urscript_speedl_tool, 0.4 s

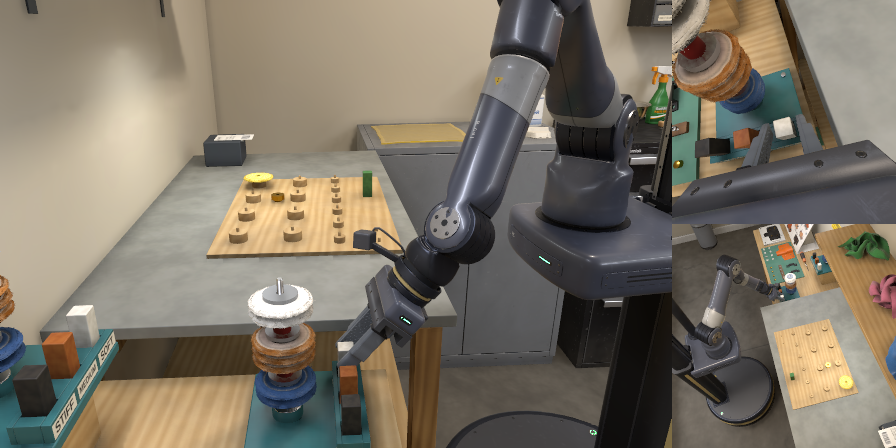R 7 421 614, -64 77 -3, -5 0 100, 36. Base. Camera 1302, -1 36 93, 100 2 0

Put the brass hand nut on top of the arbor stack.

speedl(in_tool([0.033, 0.016, -0.140, -0.09, -0.03, 0.10]), a=5)
rq_move(135)
set_base([0.000, 0.000, 0.000])
